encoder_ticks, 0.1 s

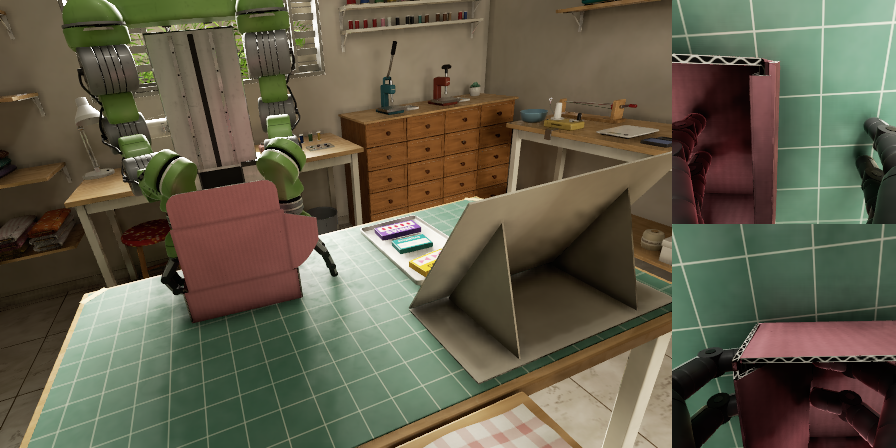R joints -21 -15 62 61 128 137 58, 459 -51 17, 1 0 -100, -2 100 0, 40, tips 19 -28 131, 18 28 130, -18 28 130, -18 -28 130. L joints -6 -14 59 62 128 137 46, 486 152 14, 1 0 -100, -2 100 0, 126, tips 19 74 146, 18 -74 147, -18 -74 147, -18 74 146. Torso joints 735. Base. Camera 1206 88 453, -89 19 -41, 25 96 -9
1809,1876,2755,2737,3510,3605,2712,40,19,-28,131,18,28,130,-18,28,130,-18,-28,130,1975,1892,2724,2756,3509,3605,2572,126,19,74,146,18,-74,147,-18,-74,147,-18,74,146,735,0,0,2048

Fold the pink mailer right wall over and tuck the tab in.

1810,1876,2764,2731,3503,3616,2702,37,18,-26,130,18,27,131,-18,28,131,-18,-24,130,1950,1895,2706,2747,3479,3586,2601,117,18,74,147,18,-64,150,-18,-74,147,-18,75,146,734,0,0,2048
